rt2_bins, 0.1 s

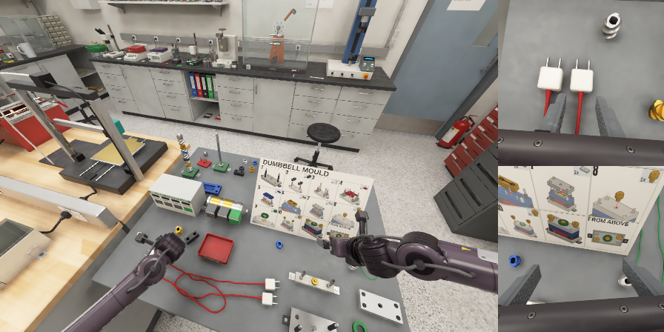R 385 -328 150, 54 -7 -84, -13 -99 0, 110. L 444 299 33, 24 49 -84, 89 -45 0, 39. Base. Camera 137 -9 756, 73 -7 -68, -10 -100 0

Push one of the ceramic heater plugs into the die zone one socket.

0 128 128 128 128 128 128 0 131 134 127 128 128 128 165 128 128 128
